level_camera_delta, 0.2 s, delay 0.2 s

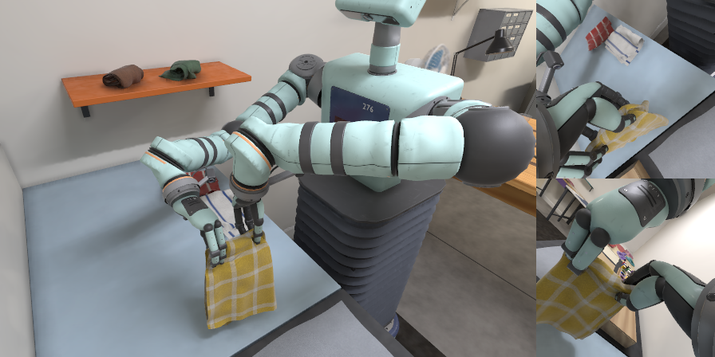R -77 418 399, 23 92 -33, 52 -40 -75, 1, tips 14 35 103, 17 49 105, 3 48 104. L -10 415 446, 23 92 -33, 52 -40 -75, 0, tips 14 -35 102, 18 -49 104, 4 -48 104. Base. Camera 1414, 2 53 85, 100 -3 0

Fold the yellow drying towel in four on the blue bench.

R498501499500500500499t501513495i500490496m500496498 L498501499500500500499t501488495i499509497m500504498 B484500500
